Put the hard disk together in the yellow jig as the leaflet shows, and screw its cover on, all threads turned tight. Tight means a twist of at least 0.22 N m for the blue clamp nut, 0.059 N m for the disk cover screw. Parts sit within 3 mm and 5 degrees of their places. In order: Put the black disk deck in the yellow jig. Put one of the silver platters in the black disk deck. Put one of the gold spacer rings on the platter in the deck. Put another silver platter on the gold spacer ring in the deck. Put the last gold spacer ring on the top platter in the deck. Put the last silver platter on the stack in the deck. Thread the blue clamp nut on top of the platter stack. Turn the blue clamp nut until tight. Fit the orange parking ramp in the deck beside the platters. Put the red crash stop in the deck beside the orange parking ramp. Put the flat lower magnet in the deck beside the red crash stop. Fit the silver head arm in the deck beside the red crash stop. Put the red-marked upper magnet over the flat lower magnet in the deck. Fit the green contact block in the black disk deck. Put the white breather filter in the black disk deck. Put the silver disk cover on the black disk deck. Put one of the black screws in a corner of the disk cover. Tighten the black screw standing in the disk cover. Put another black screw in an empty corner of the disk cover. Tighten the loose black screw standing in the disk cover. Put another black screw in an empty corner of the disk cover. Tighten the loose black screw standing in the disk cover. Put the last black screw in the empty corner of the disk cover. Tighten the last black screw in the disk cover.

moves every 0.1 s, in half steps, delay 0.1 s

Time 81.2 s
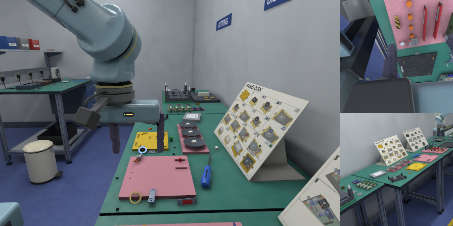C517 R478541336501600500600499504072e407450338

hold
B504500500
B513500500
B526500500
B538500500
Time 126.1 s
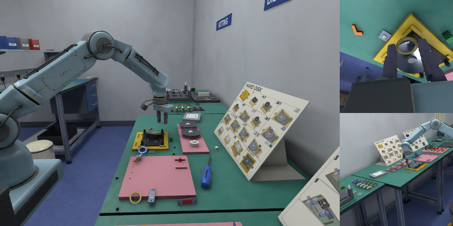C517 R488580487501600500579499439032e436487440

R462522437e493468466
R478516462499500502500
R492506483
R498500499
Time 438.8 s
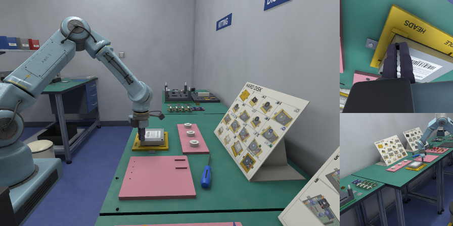C517 R473585447500600500443501582005e413478452

R498504499498560499500
R498504499500538500500
R500504500500518500500
hold
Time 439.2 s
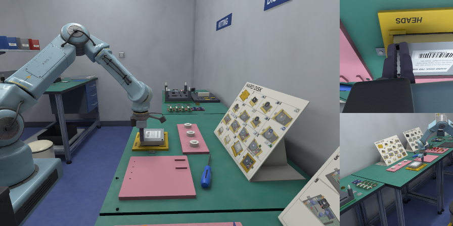C517 R472585447500600500480500598005e409483458

hold
R502502496498498499510
R502500495499494497500
R502498495501470498500
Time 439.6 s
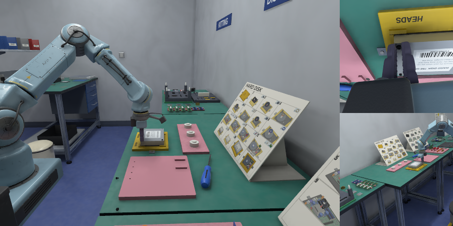C517 R473585447501600499480501598013e409483459

R503496497501442498500
R504498500500414500500e523470458
R505498504500394500500
R506498505500386500500
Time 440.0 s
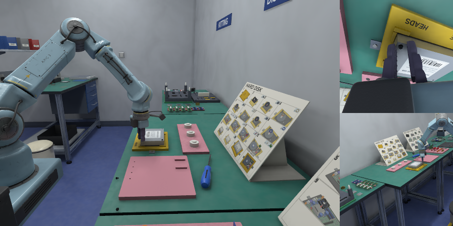C517 R473584446502600500435501576016e412479453

R504500506500386500500
R501500507500386500500
R501498507500386500500
R499498508500386500500
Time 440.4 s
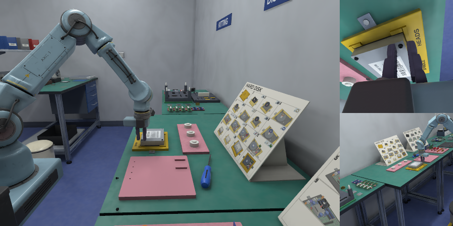C517 R474584448502600500400502500016e418474443

R499500508500386500500
R498500505498386499500e523488458
R496500505498386499500
R494498504500386500500
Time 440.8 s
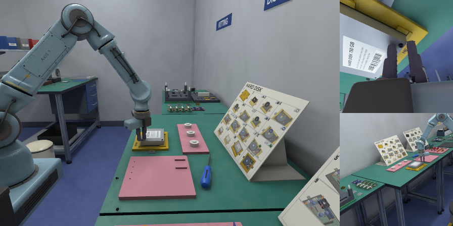C517 R474584449502600500435501424016e423471435

R492500503499386502500
R493500501498388499500
R494500499500386500500
R493500497500386500500
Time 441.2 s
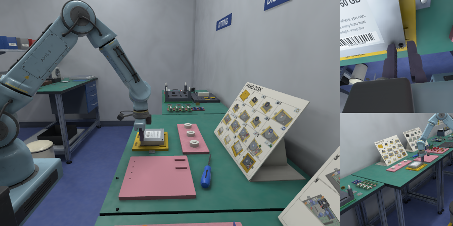C517 R472585450501600500516499401016e427469427

R494500495500386500500
R493500497498388499500
R496502494498386499500
R496502494500384500500
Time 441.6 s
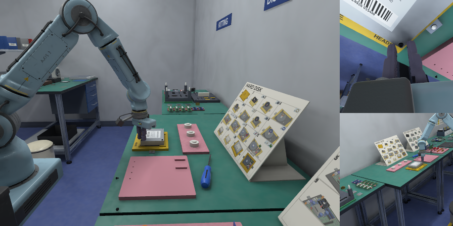C517 R471585449501600499585498447016e431468419

R499500493500386500500
R501500492500386500500
R501500492500386500500e526508457
R503500493498386499500e526510457
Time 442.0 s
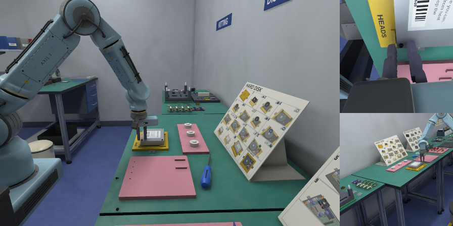C517 R471585447501600499595499530016e436469411

R505502494498386499500e524512460
R504502495500386500500
R506500496500390500500
R506500496500402500500
